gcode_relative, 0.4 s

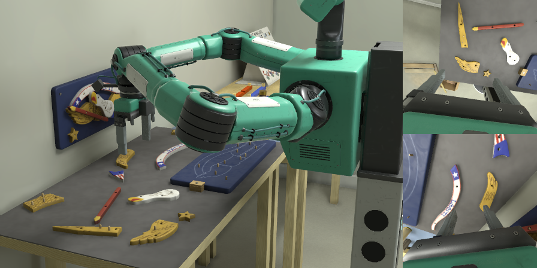R 684 -53 156, 3 -18 -98, 79 60 -8, 60. L 448 410 248, 0 0 -100, 0 -100 0, 110. Base. Camera -251 1619 715, 37 -88 -31, -92 -39 0

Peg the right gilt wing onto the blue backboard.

T1 G91 G1 X66.2 Y-4.6 Z-73.0 A-2.1 B-5.3 C-18.1 S60.3
